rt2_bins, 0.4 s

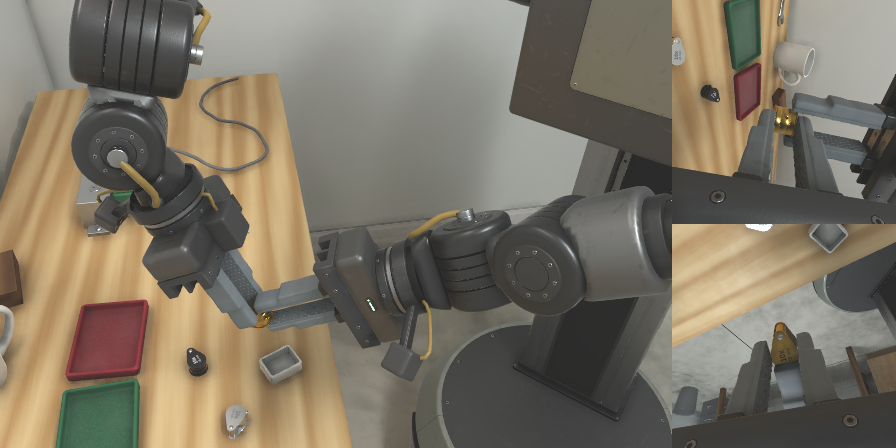R 568 -252 204, -17 39 -91, -88 -48 -4, 23. L 556 -227 199, 45 -79 -42, 18 -39 90, 17. Camera 868 71 692, -61 -44 -66, -58 81 0

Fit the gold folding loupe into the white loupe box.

0 128 128 128 128 128 128 255 128 128 128 128 128 128 181
